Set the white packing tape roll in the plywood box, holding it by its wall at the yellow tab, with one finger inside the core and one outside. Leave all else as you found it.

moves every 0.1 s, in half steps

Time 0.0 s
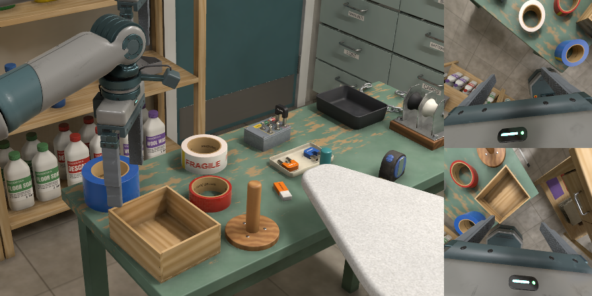C530 R459664503500600500485500401128e393614452 L451653627500600500485500401128e395621681

R497498497 L497498497500500500460
R490496490 L506504489500506500460
R480494474e488484476 L517514478500514500460e513490482
R468490456e475478454 L533526459500524500460e523480472
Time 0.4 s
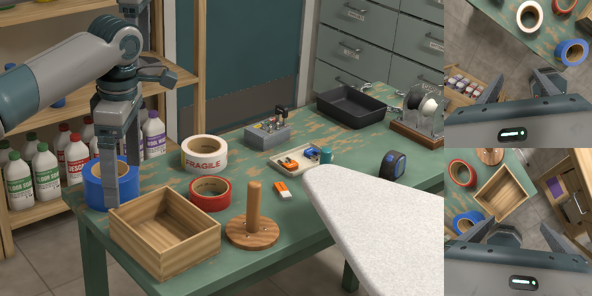C530 R457663501500600500485500401128e392613450 L453655625500600500481500402068e396621680

R455488440e467480437 L544534445501534499462e527470459
R448486433 L552540436501542499500e535472449
R446484427 L556544434501544499500e540484438
R446484427 L557546436499546499500e543498433
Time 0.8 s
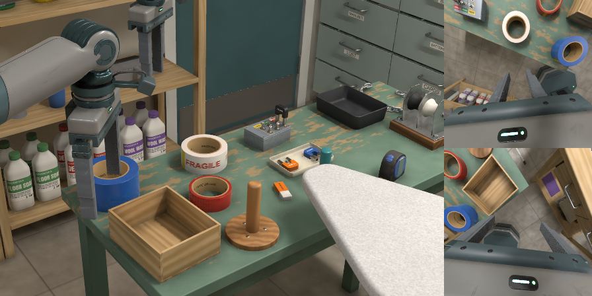C530 R449661490500600500485500401128e385610438 L462662614499600501458500409045e402616672

R446484427 L557550436499546499500
R448484430e454490439 L556552437499546499500
R448486433e453476443 L552556438500546497500
R455488443e455476451 L550560440500546497500
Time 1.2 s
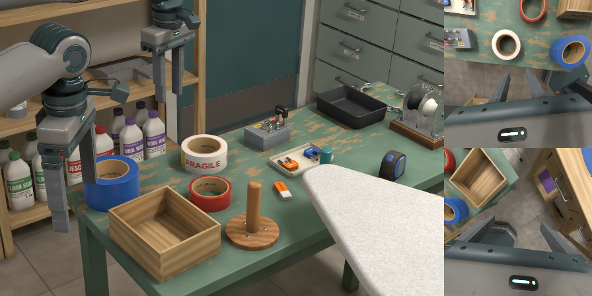C530 R441659478500600500485500401128e377609427 L472671604499600500435500424045e408618661

R464490454 L547566445500546497500
R476492473 L544572451499544499500
R487496487 L539578457499544499500
L529576466499538499500
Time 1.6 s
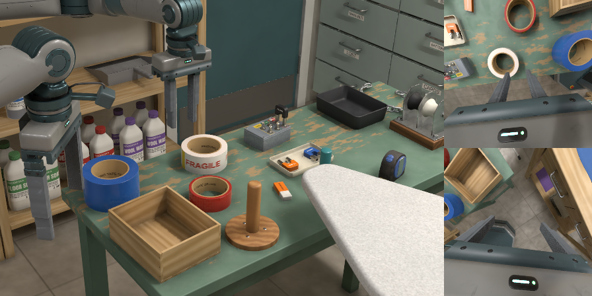C530 R437658473500600500485500401128e372607421 L479684595499600500417499444045e413624650

R497498500 L519568479500530497500
L509548489500518497500
hold
L499508499
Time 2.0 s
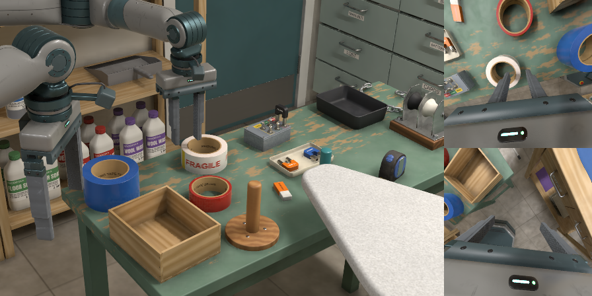C530 R437658473500600500485500401128e372607421 L481692593500600500412500453045e414629646

L497500500
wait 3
R497498500
R497496500 L497496500
L496494501
R496496501
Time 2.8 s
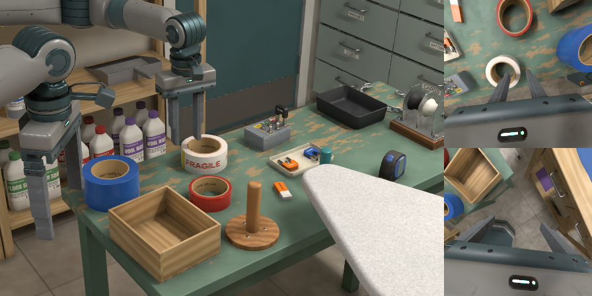C530 R437658473500600500485500401128e372607421 L481692593500600500412500453045e414629647

hold
hold
hold
L497512500
L496528501
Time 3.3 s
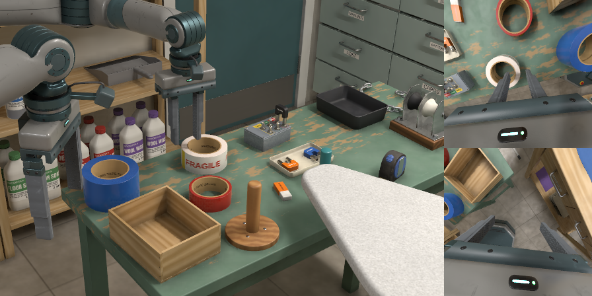C530 R437658473500600500485500401128e371607421 L481692593500600500412500453045e414629647

L494542503
L496546501
L496548501
L497548500
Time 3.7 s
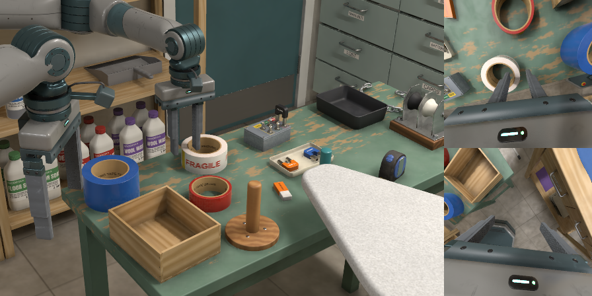C530 R437658473500600500485500401128e371607421 L481700594500600500412500453045e414633647

L497544500
L497536500
L499520501
L497508500500502500500
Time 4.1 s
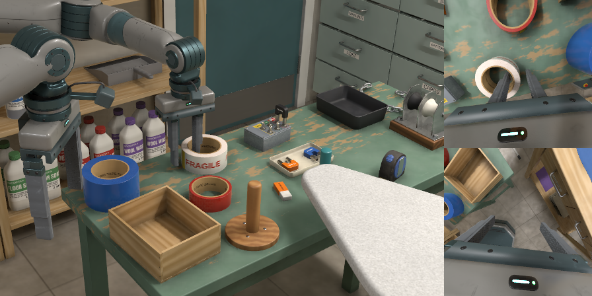C530 R437658473500600500485500401128e371607421 L481707593500600500412500453045e413637647

hold
L497498500
hold
hold
L499498501500500500460
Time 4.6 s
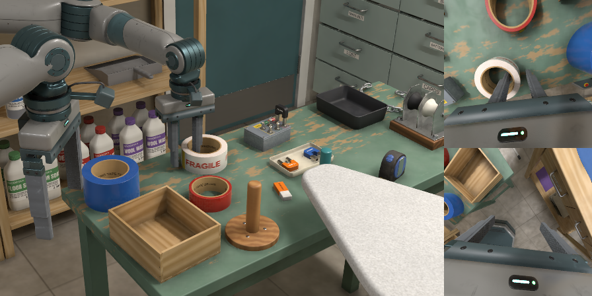C530 R437658473500600500485500401128e371607421 L481707594500600500411500454045e413637647

L497498500500500500460
L497498500500500500470
hold
L497488500
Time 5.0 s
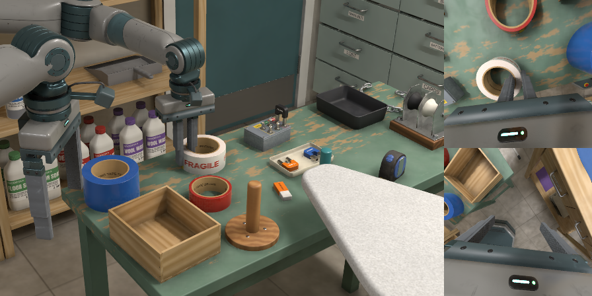C530 R437658473500600500485500401128e371607421 L480707594500600500411500454019e413637647

L497468500
L499438501500506500500e506466494
L500404500499514499500e507450496
L496384490501522499500e506436492
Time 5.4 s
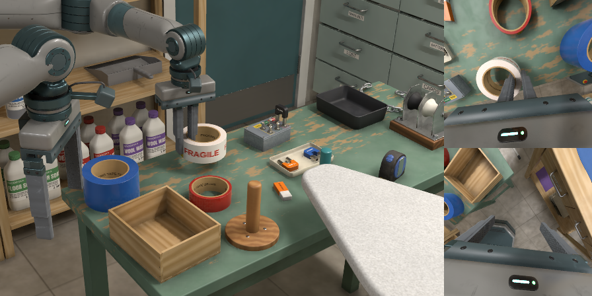C530 R437658473500600500485500401128e371607421 L481697593500600500409500458019e414633647

L490382470501528499500
L482402442501532499500
L477434411500534500500
L472464388500534500500
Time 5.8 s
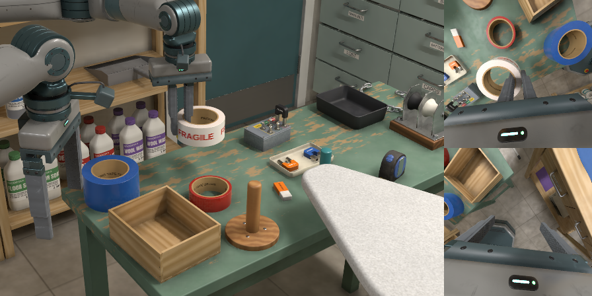C530 R437658473500600500485500401128e371607421 L478682583500600500403500475019e416624643

L469484377500534500500
L467492375500532500500
Re504500504 L467496375499532499500e514496408
L467496375499532499500e514496403
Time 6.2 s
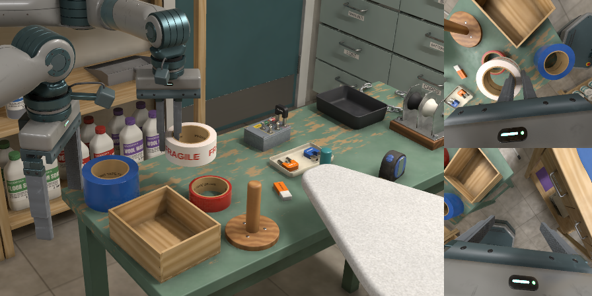C530 R437658473500600500485500401128e371607421 L473681561500600500400500495019e419623629

L467496375499534499500e510492398
L467496375499532499500
L467498375499532499500
L469498377499532499500
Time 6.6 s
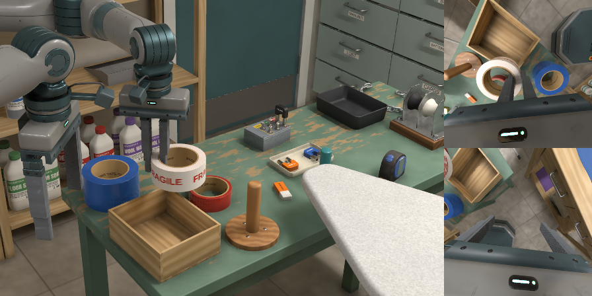C530 R437658473500600500485500401128e371607421 L468681540499600500401499514019e420622612

L469498379499532499500
L471502394500528497500
L477508419500520497500
L485510450499512499500
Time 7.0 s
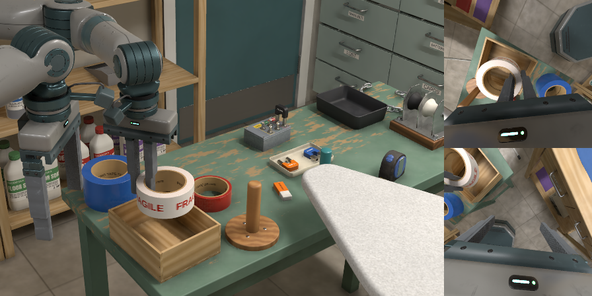C530 R437658473500600500485500401128e371607421 L464682522500600501404500529019e418622595

L492506477499506499500
hold
hold
hold
L500512500
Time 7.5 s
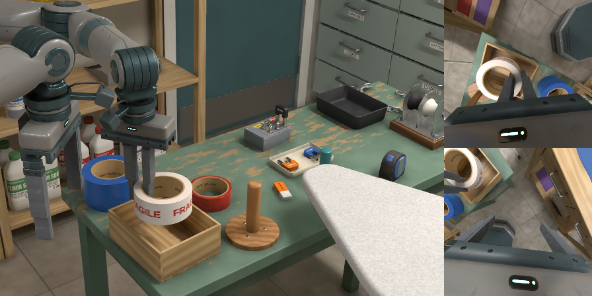C530 R437658473500600500485500401128e371607421 L463683520500600500405500531019e418623592

L504532499e499512484
L504558499
L503572500
L500576503
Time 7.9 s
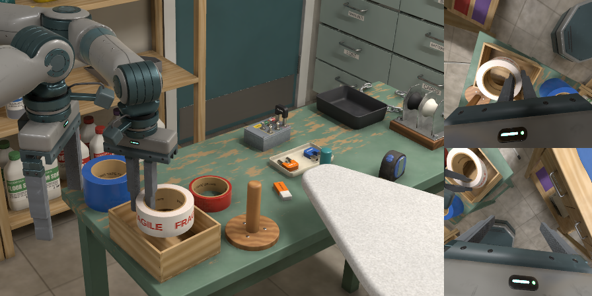C530 R437658473500600500485500401128e371607421 L464691519500600500405500531019e417627591

L500570503
L499558504
L499546501
L497534503
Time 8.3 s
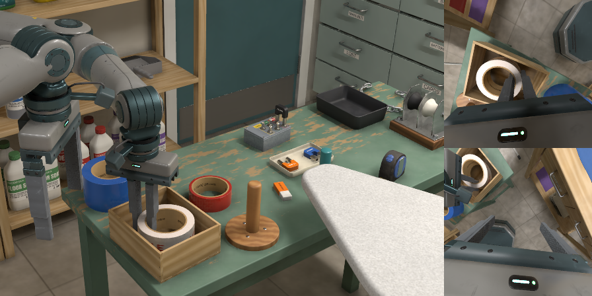C530 R437658473500600500485500401128e371607421 L464702520500600500405500531019e417634591

L499524501
L499512501
hold
hold
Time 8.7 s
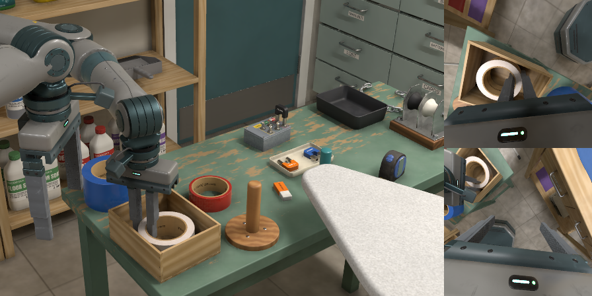C530 R437658473500600500485500401128e371607421 L464706519500600500405500531019e417636591

L497500503500500500513
hold
hold
hold
L497494503
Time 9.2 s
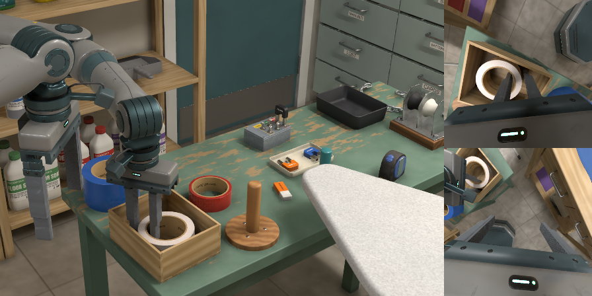C530 R437658473500600500485500401128e371607421 L464706519500600500405500531032e417636591

L497476503
L497450503
L499416501
L499388501e503434492
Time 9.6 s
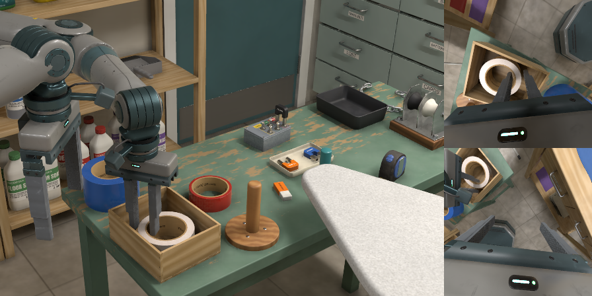C530 R437658473500600500485500401128e371607421 L464699519500600500405500531032e417632591

L497370503
L497366503
L497378503
L497398503
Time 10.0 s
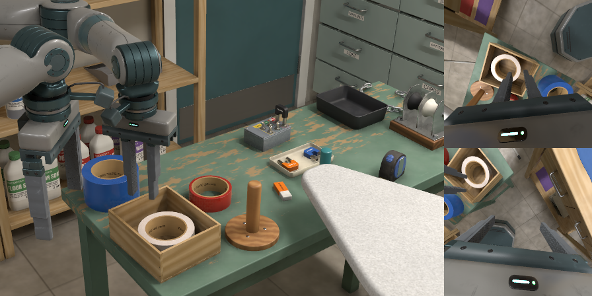C530 R437658473500600500485500401128e371607421 L464678519501600500405501531032e417619591

L497434503
hold
hold
hold
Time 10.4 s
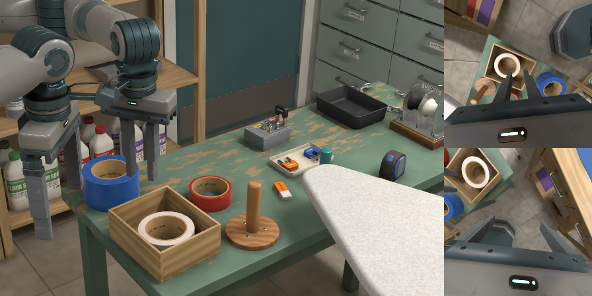C530 R437658473500600500485500401128e371607421 L464670520500600500405500531032e417615590

hold
hold
hold
hold
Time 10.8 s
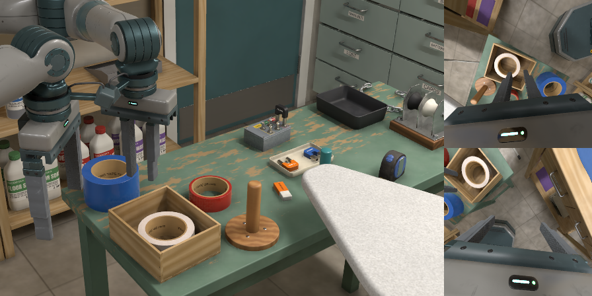C530 R437658473500600500485500401128e371607421 L464670520500600500405500531032e417615590

hold
hold
hold
hold
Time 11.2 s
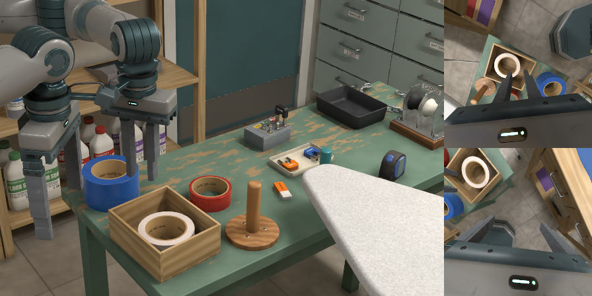C530 R437658473500600500485500401128e371607421 L464670520500600500405500531032e417615590

done
